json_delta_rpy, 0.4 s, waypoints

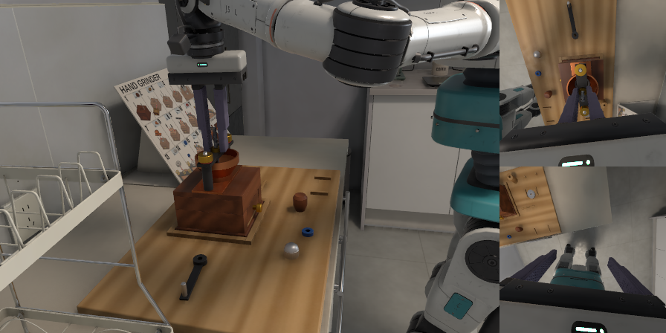R 305 7 347, 0 0 -100, 0 -100 0, 128. L 428 482 181, 3 -6 -100, 91 41 0, 19. Base. Camera -36 998 415, 56 -74 -38, -81 -58 -5

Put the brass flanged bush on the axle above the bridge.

{"right": {"position": {"x": 0.0, "y": 0.0, "z": -0.1}}, "left": {"position": {"x": 0.0, "y": -0.1, "z": 1.0}, "grip": 0.24}, "base": {"forward": -0.1, "left": 0.1, "turn_left": 0.0}}
